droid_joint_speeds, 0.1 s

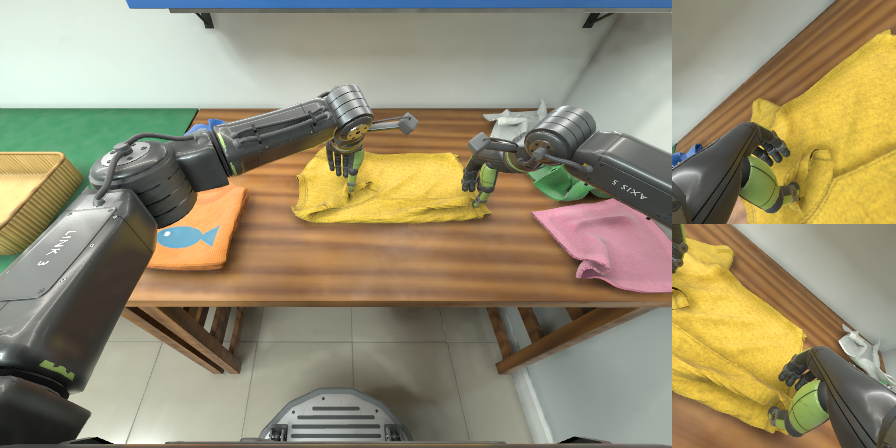R joints 74 60 -77 99 -116 65 -138, 539 -300 36, -10 4 -99, 99 1 -10, 37, tips 15 21 124, 21 73 125, 4 73 125, -13 72 121, -28 75 109. L joints 82 6 -84 69 54 -79 65, 586 -36 37, -14 0 -99, -99 0 14, 37, tips 15 -21 124, 21 -73 126, 4 -72 125, -13 -73 122, -28 -75 109. Torso joints 305. Base. Head 0 52. Camera 98 -2 487, 62 0 -78, 0 -100 0

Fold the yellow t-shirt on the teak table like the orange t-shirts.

[0.00, -0.01, 0.00, -0.02, 0.00, 0.00, -0.01, 0.62, 0.000, 0.000, 0.000, 0.000, 0.000, 0.000, 0.000, 0.000, 0.000, 0.000, 0.000, 0.000, 0.000, 0.000, 0.000, 0.00, -0.02, 0.01, -0.09, 0.01, 0.03, -0.05, 0.62, 0.000, 0.000, 0.000, 0.000, 0.000, 0.000, 0.000, 0.000, 0.000, 0.000, 0.000, 0.000, 0.000, 0.000, 0.000, 0.000, 0.000, 0.000, 0.00, 0.00, 0.00]
